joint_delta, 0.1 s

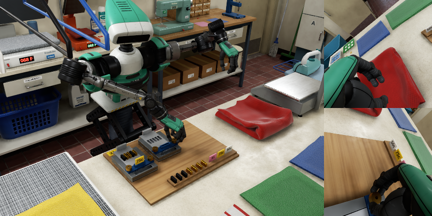R joints 136 42 -134 106 107 -32 11, 539 -105 63, -2 1 -100, 74 67 -1, 16, tips 14 31 124, 24 60 125, 6 63 125, -10 42 56, -22 42 51. L joints 108 73 -62 113 82 -93 37, 481 304 264, 1 0 -100, -100 0 -1, 24, tips 15 -28 124, 24 -66 125, 7 -66 125, -10 -40 66, -22 -39 60. Torso joints 213. Base. Camera 1347 -924 870, -64 59 -49, 67 74 2

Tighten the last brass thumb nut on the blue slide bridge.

R552448445545301496886485t502515495i498493498m499492497r499500500l500500500 L498499498501498502501500t500500500i500499500r500500500l500500500 T501 B500500500
